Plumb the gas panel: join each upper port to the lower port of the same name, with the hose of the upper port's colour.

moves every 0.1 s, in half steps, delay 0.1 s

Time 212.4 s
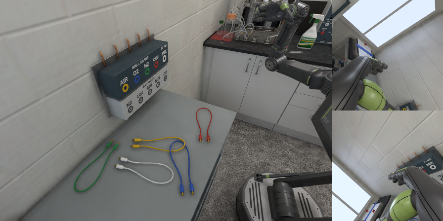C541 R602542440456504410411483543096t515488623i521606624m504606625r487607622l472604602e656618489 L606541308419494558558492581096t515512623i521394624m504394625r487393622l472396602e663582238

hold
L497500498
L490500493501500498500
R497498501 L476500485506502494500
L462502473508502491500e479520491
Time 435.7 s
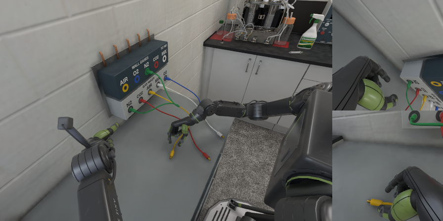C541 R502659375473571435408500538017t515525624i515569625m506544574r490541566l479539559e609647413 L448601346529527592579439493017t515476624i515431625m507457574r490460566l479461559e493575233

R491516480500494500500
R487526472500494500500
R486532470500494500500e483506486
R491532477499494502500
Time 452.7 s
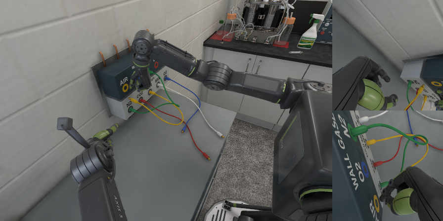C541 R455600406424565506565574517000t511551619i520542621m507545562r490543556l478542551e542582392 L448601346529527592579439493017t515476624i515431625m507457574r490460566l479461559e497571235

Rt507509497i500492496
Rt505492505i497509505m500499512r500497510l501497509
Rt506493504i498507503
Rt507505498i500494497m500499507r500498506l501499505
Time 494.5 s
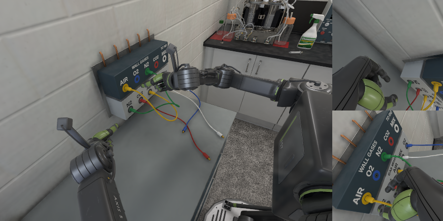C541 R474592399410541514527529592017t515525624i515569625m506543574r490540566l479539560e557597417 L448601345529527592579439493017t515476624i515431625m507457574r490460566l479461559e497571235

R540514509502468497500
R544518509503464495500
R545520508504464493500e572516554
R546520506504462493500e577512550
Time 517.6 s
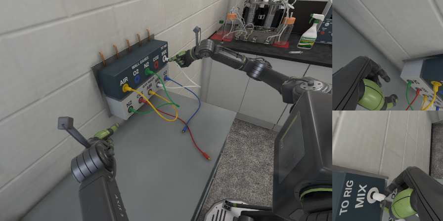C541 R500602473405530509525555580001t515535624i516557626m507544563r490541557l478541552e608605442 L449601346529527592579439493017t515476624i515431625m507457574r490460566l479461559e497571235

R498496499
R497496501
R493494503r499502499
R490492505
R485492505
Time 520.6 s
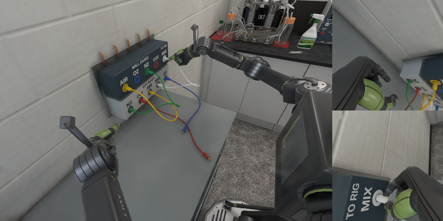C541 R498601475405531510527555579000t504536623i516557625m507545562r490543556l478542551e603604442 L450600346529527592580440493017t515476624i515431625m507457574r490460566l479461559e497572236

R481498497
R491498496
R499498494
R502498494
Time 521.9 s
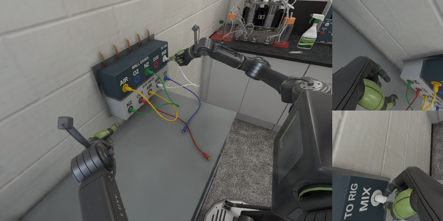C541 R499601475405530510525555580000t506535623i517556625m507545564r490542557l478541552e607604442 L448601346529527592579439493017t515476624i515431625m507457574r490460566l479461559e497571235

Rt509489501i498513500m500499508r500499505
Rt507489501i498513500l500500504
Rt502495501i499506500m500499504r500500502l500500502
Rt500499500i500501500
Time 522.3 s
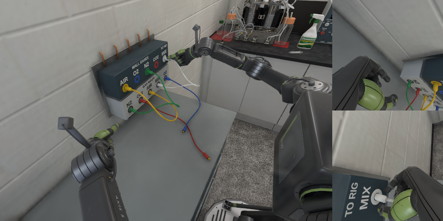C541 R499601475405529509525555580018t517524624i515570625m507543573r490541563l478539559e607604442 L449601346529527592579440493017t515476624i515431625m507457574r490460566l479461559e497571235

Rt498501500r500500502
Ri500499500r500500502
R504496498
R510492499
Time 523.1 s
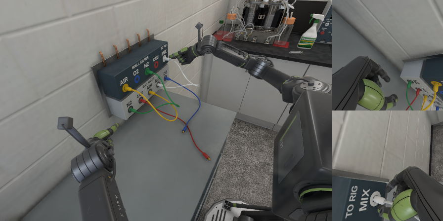C541 R505597475405529509525555580017t515524624i515570625m506543574r490541566l478539559e612602443 L448601346529527592579439493017t515476624i515431625m507457574r490460566l479461559e497571235

R560474484
R547480485
R532486487
R514492493
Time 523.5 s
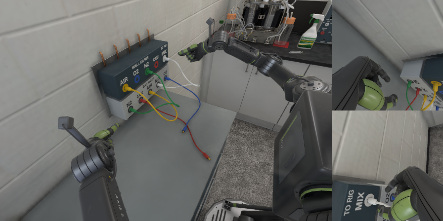C541 R515593472405529509525555580017t515524624i515570625m506543574r490541566l478539559e620600443 L449601346529527592579440493017t515476624i515431625m507457574r490460566l479461559e497571235

hold
R501498498
hold
hold
hold
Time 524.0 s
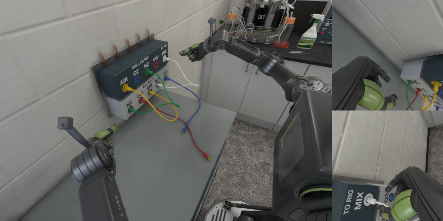C541 R516593472405530509525555580017t515524624i515570625m506543574r490541566l478539559e622599443 L448601346529527592579439493017t515476624i515431625m507457574r490460566l479461559e497571235

hold
hold
R504496498
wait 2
R501498498
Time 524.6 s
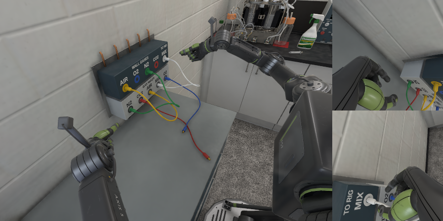C541 R516593472405529509525555580017t515524624i515570625m506543574r490541566l478539559e623599443 L449601346529527592579439493017t515476624i515431625m507457574r490460566l479461559e497571235

R505498496502498501500
R513498491503494499500
R528498482504488498500
R543500473507480497500
R558500469509472497500
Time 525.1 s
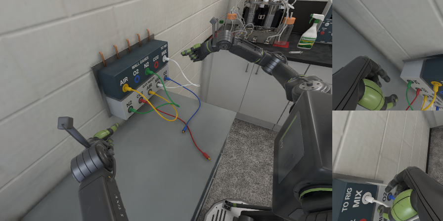C541 R519593470405530505521553582017t515524624i515570625m506543574r490541566l478539559e627598443 L448601346529527592579439493017t515476624i515431625m507457574r490460566l479461559e497571235

R567500462511466498500
R569504456512464496500
R562510452512462496500
R552520448512462496500e575444453
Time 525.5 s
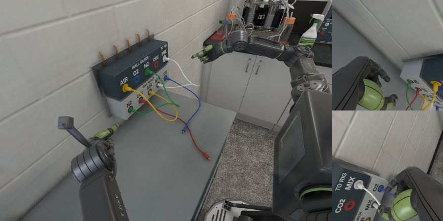C541 R532594462407533486503546589017t515524624i515570625m506543574r490541566l478539559e649586437 L449601346529527592579440493017t515476624i515431625m507457574r490460566l479461559e497571235

R542530446513464494500e558458459
R531538444515464495500e541470467
R526548441515464495500
R526546441515464495500
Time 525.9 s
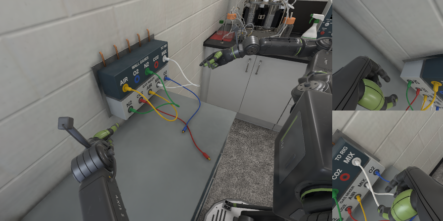C541 R542602448416539463477537590017t515524624i515570625m506543574r490541566l478539559e664575426 L448601346529527592579439493017t515476624i515431625m507457574r490460566l479461559e497572236

R525546440515464495500
R520548439515464495500
R511554438517464496500
R499560440518466498500
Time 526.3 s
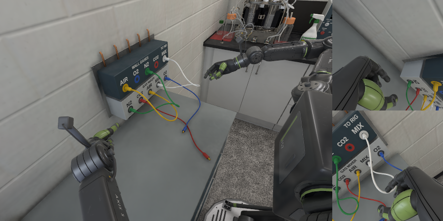C541 R547611436427545448457529586017t515524624i515570625m506543574r490541566l478539559e667574424 L449601346529527592579439493017t515476624i515431625m507457574r490460566l479461559e497571236

R484568440520466499500
R474574440520468499500
R467578441519468500500
R459578442521468501500
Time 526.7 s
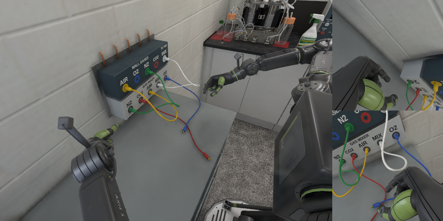C541 R544629422444555438435518574017t515524624i515570625m506543574r490541566l478539559e659580431 L449601346529527592579439493017t515476624i515431625m507457574r490460566l479461559e497571236

R453576451522470502500
R445572464522470502500
R436568478522470502500
R433562490519472500500
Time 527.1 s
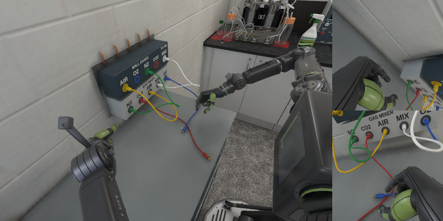C541 R533646412458564436419506558017t515524624i515570625m506543574r490541566l478539559e643595439 L449601346529527592579439493017t515476624i515431625m507457574r490460566l479461559e497571235

R436552499516476501500
R450536504511484502500e440538509
R469522504506490502500
R483508504
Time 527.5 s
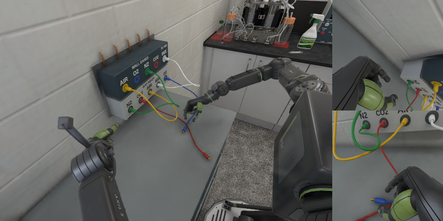C541 R521657412468570436411500545017t515524624i515570625m506543574r490541566l478539559e630604441 L448601346529527592579439493017t515476624i515431625m507457574r490460566l479461559e497571235

hold
hold
R503498499
hold
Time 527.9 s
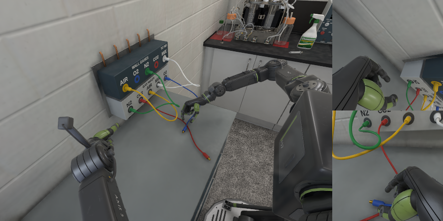C541 R520658413469570436410500544017t515524624i515570625m506543574r490541566l478539559e630605441 L449601346529527592579439493017t515476624i515431625m507457574r490460566l479461559e497571235

R499504494
R494512487
R490524479
R487532475503500499500
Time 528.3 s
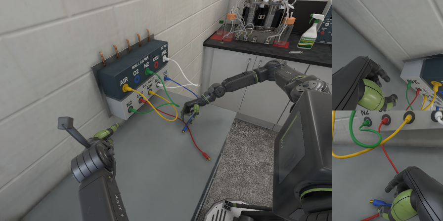C541 R519660411469570436410500544017t515524624i515570625m506543574r490541566l478539559e628607441 L448601346529527592579439493017t515476624i515431625m507457574r490460566l479461559e497571235

R488534478
R494530487
R500522493
R502516497
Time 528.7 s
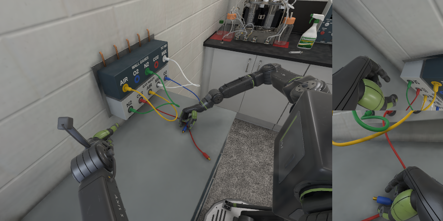C541 R517667408469571437410500544017t515524624i515570625m506543574r490541566l478539559e624611441 L448601346529527592579439493017t515476624i515431625m507457574r490460566l479461559e497571235

R502510497
hold
R500508496
Rt497500500
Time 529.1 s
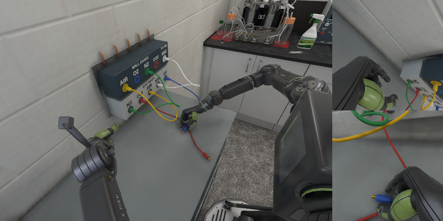C541 R517668408469571437410500544017t517525624i515570625m506543574r490541566l478539559e624611441 L449601346529527592579440493017t515476624i515431625m507457574r490460566l479461559e497571235

Rt496500500
R500510496
R500512496t495500500
R502514497
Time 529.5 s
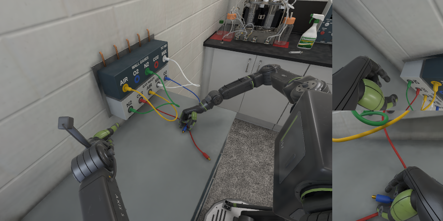C541 R516668408469571437410500544017t517524624i515570625m506543574r490541566l478539559e624611441 L449601346529527592579439493017t515476624i515431625m507457574r490460566l479461559e497571235

Rt494501500
hold
Rt493501500r500499500
hold
R502514494t496505500i500496500
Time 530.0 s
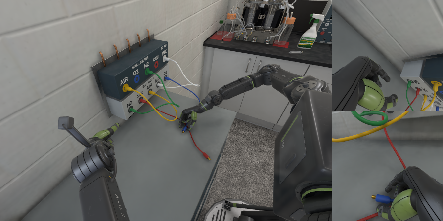C541 R516668408469571437410500544017t518524624i515570625m506543574r490540566l478539559e624611441 L449601346529527592579439493017t515476624i515431625m507457574r490460566l479461559e497571236

R502518494t497505500
Rt497502500i500496500
R500520496t497500499i500496500
R500520496500500500500i500496500
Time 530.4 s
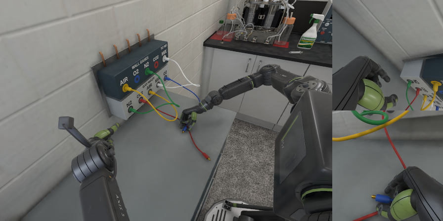C541 R517668408469571437410500544014t519526625i515566625m506543574r490540566l478539559e624611441 L449601346529527592579440493017t515476624i515431625m507457574r490460566l479461559e497571236

Ri500496500
Rt496499500i500495500
Ri500495500
Ri500494500
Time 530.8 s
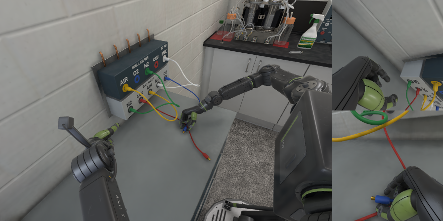C541 R516668408468570436410499544014t519524624i516562626m506543574r490540566l479539559e624611441 L449601346529527592579440493017t515476624i515431625m507457574r490460566l479461559e497571236

Ri500494500
Rt496500500i501493499
Ri501492499
Ri501493499
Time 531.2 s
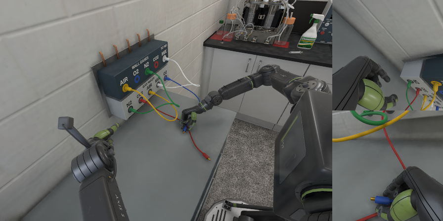C541 R516668408468570436410499544012t519523624i516557626m506543574r490540566l479539559e624611440 L449601346529527592579439493017t515476624i515431625m507457574r490460566l479461559e497571236

Ri500495499
Rt496504500i501495498
Rt497515497i503484493m500500498r500501498l500500498
Rt498525493i505476488m500500497r500500497
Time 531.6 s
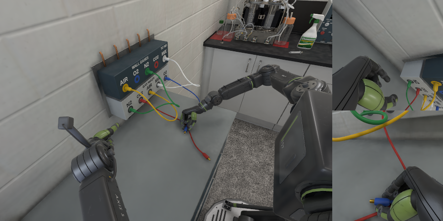C541 R516669408468570436410499544009t520524624i517552625m506543574r490540566l479539559e624611441 L449601346529527592579439493017t515476624i515431625m507457574r490460566l479461559e497571236

R503514495t497524493i501478489m500500497r500500497l501501497
R503510495t497523494i499481491m500500497r500500497
R503506495t497522494m500500497r500500497l501501498
R503502495m500500497r500500497l500500498
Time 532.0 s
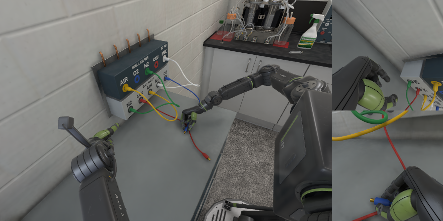C541 R516669408469571436410500544006t520525624i517550625m506543570r490540562l479540556e624611441 L449601346529527592579439493017t515476624i515431625m507457574r490460566l479461559e497571236

R505494496t497522494i504480491m500500497l500500498
R504482498m500500497r500501497l500500498
R504472498m500500497l500501498
R501466498t499516497i503485494m500500497r500501497l500501498
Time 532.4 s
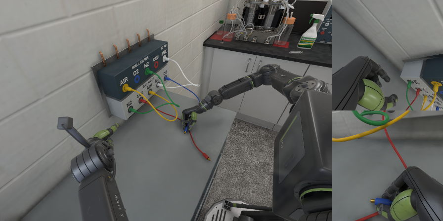C541 R516667407469571436410500544006t518526624i517550625m506543567r490540560l479540554e624611441 L448601346529527592579439493017t515476624i515431625m507457574r490460566l479461559e497571235

R501472498t499511498i502490496l500501498
R501484498t499512498i502489496m500501498r500501498
hold
Rm500501499r500502499
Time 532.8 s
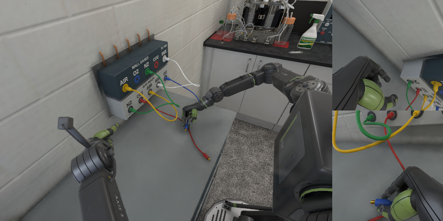C541 R516662407469571437410500544007t516525625i517550625m506544564r490541557l478542551e625609441 L449601346529527592579439493017t515476624i515431625m507457574r490460566l479461559e497571235

hold
hold
Rt501515497i502489496
hold
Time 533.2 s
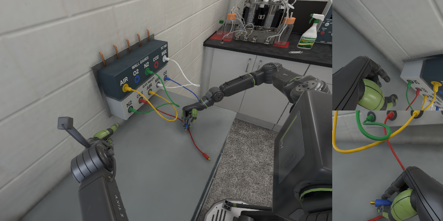C541 R516662407469571437410500544008t515524625i517549625m506545563r490543556l478542551e625609441 L448601346529527592579439493017t515476624i515431625m507457574r490460566l479461559e497571235

R500500500
hold
R501498498
hold
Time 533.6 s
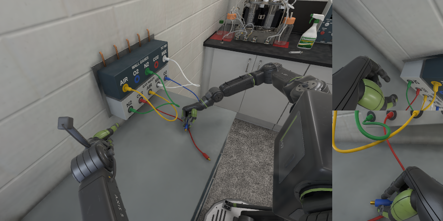C541 R516663407469571437410500544008t515524625i518549625m506545563r490543556l478542551e625609441 L448601346529527592579439493017t515476624i515431625m507457574r490460566l479461559e497571235

hold
R505490496500504500500
R507480493497508501500
R513464487493514500500
R519452481488520500500
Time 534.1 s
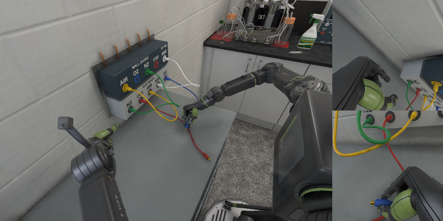C541 R517659406465569437413501549008t515524625i518549625m506545563r490543556l478542551e628608441 L448601346529527592579439493017t515476624i515431625m507457574r490460566l479461559e497571235

R523438479486526500500
R521426478483530501500
R516420482483532504500
R511418486482532505500
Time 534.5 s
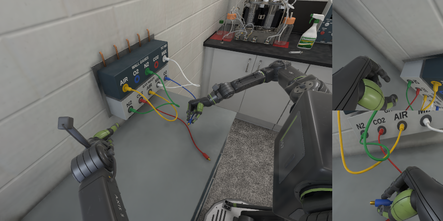C541 R521643402451562439425506566008t515524625i518549625m506545563r490543556l478542551e635605440 L449601346529527592579439493017t515476624i515431625m507457574r490460566l479461559e497571235

R508418491482532505500
R505418492485534505500e495486504
R503418492487534506500e487496506
R502418494487532506500e473506504
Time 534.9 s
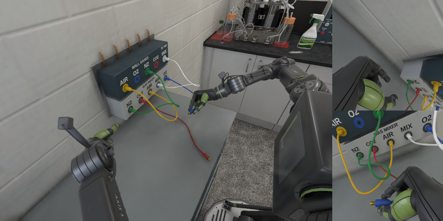C541 R521628401436554446441511580008t514524625i518549625m506545563r490543556l478542551e636602440 L448601346529527592579439493017t515476624i515431625m507457574r490460566l479461559e497571235

R493424496487532506500e453516506
R487428499488534504500
R476432504491536503500t502516496i501487495
R468438505493536503500i501488495
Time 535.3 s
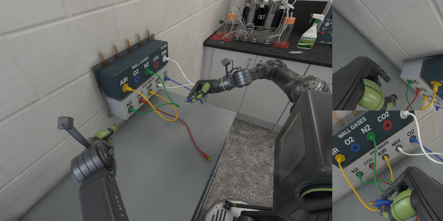C541 R519611402422547459462517591008t514524625i518549625m506545563r490543556l478542551e626605442 L449601346529527592579439493017t515476624i515431625m507457574r490460566l479461559e497571235

R462442507494536501500t502517496i502486494
R462442507494536501500t502519495i503484493
R459448509494536501500t503520495i503482492e384484480
R453456515494536498500t503522494i502480491
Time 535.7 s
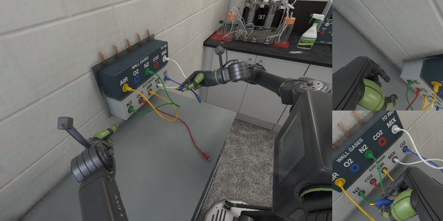C541 R510599404413545479487521597007t513525625i518550625m506545563r490543556l478542551e601609440 L448601346529527592579439493017t515476624i515431625m507457574r490460566l479461559e497571235

R445468519494534494500t504520495i503482492
R438478522495534492500t503514497i502488495
R434490524495534492500
R434500524495534490500t504516496i503486494e428476461
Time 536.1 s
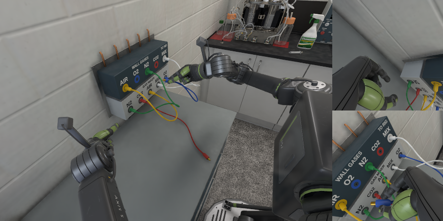C541 R495593410413549502516525595007t513525625i517550625m506545563r490543556l478542551e576603431 L448601346529527592579439493017t515476624i515431625m507457574r490460566l479461559e497571235

R437508524494532487500t504518496i503483493e439462465
R441514521494532487500t504520495i504482492e446454465
R446520520493532486500t504522494i504480491e450452463
R450524518492530483500t504524493i504479490e451450461
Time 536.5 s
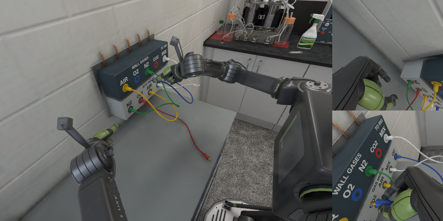C541 R483596415420557518538526588007t514525625i517549625m506545563r490543556l478542551e566597426 L448601346529527592579439493017t515476624i515431625m507457574r490460566l479461559e497571235

R456522517490528482500e452460457
R460514517489528484500e453468448 Le500500504
R469500515487524487500e459468450
R478504516486518489500
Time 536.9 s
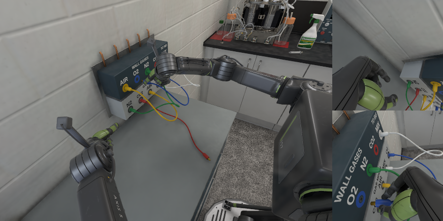C541 R473601419433568529559526576007t513525625i517549625m506545563r490543556l478542551e556587416 L448601345529527592579439493017t515476624i515431625m507457574r490460566l479461559e497571235

R487494513488512492500
R495496508492508495500t504518495i503485493
Rt503513497i501489496
R503498502i502489496
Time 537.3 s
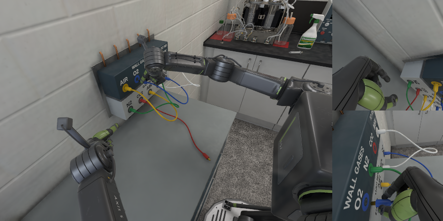C541 R470601421439574529567528569007t513525625i517550625m506545563r490543556l478542551e550583409 L448601345529527592579439493017t515476624i515431625m507457574r490460566l479461559e497571235

Ri502487495
Ri502488495
hold
hold
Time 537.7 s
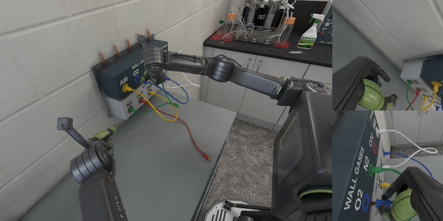C541 R470601421439574529567528569008t513524625i517548625m506545563r490543556l478542551e551583409 L448601345529527592579439493017t515476624i515431625m507457574r490460566l479461559e497571235

R503498502
R505498503
R505498503
hold
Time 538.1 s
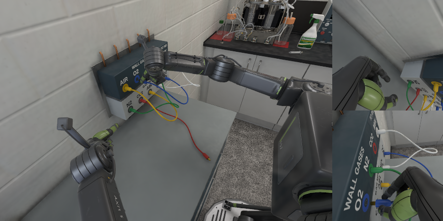C541 R471601421439574529567528569008t513524625i517549625m506545563r490543556l478542551e551584409 L448601345529527592579439493017t515476624i515431625m507457574r490460566l479461559e497571235

hold
R501496503499504497500
R498494503498506496500
R493494503496506495500
R493496507498504496500
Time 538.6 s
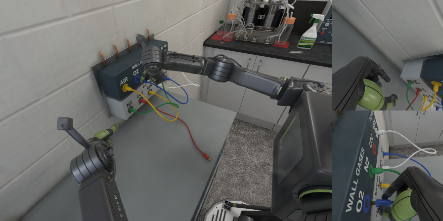C541 R470601422441575530569527567008t513524625i517549625m506545563r490543556l478542551e549582406 L448601345529527592579439493017t515476624i515431625m507457574r490460566l479461559e497571235

R494496506
R496496507
R497498505
R497498505
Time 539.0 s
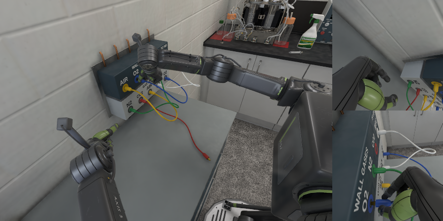C541 R468600423443576530571527566008t513525625i517549625m506545563r490543556l478542551e548581403 L448601345529527592579439493017t515476624i515431625m507457574r490460566l479461559e497571235

R495498504t504515497i502487495
R495498504t505516497i503485494
Rt505517496i503482492
Rt506518495i504480491
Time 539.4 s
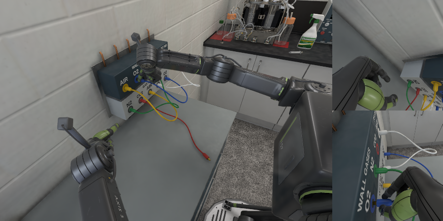C541 R467600423443576530571527566006t512526625i517550625m506545563r490543556l478542551e547580402 L449601345529527592579439493017t515476624i515431625m507457574r490460566l479461559e497571235

Rt506520495i504479491
Rt506522494i504477489
Ri504478490
hold
